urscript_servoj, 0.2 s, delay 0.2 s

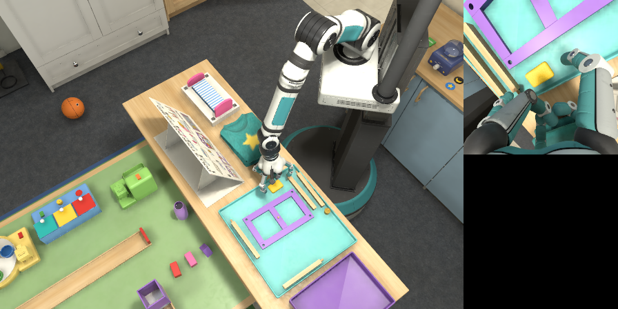R joints -56 50 109 36 22 67, 283 440 57, -16 16 -97, 70 -68 -23, 39, tips 0 28 101, 61 -20 146, 16 22 108, -16 22 108, -60 -19 147. Torso joints 801. Base. Camera 279 1146 1518, 11 -47 -87, -98 -18 -3
servoj([-0.9861, 0.8695, 1.9040, 0.6253, 0.3906, 1.1711])
rq_move(193)
set_thumb([0.000, 0.028, 0.101])
set_index([0.061, -0.020, 0.146])
set_middle([0.016, 0.022, 0.108])
set_ring([-0.016, 0.022, 0.108])
set_little([-0.060, -0.019, 0.147])
set_torso([0.801])
set_base([0.000, 0.000, 0.0000])

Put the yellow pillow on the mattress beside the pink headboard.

servoj([-0.9855, 0.8742, 1.9031, 0.6369, 0.3857, 1.1589])
set_index([0.060, -0.020, 0.146])
set_ring([-0.016, 0.021, 0.109])
set_little([-0.060, -0.019, 0.146])
set_base([0.000, 0.000, 0.0001])
